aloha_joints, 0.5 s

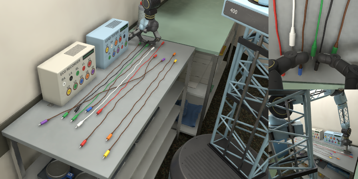R joints 76 68 -5 95 0 12 -28, 163 -675 19, -6 -11 -99, 65 -75 4, 17, tips 0 -21 158, 30 125 157, 0 19 160, -30 125 157. Torso joints 756. Base. Camera 1052 678 790, -42 -70 -57, -87 49 4
[1.325, 1.191, -0.084, 1.654, 0.001, 0.206, -0.494, 0.11, 0.000, -0.021, 0.158, 0.030, 0.125, 0.157, 0.000, 0.019, 0.160, -0.030, 0.125, 0.157, 0.756, 0.000, 0.000, 0.000]

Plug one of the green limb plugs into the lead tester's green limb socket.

[1.308, 1.214, -0.087, 1.649, 0.007, 0.186, -0.483, 0.11, 0.000, -0.021, 0.158, 0.030, 0.126, 0.156, 0.000, 0.019, 0.160, -0.030, 0.126, 0.156, 0.756, 0.000, 0.000, 0.000]
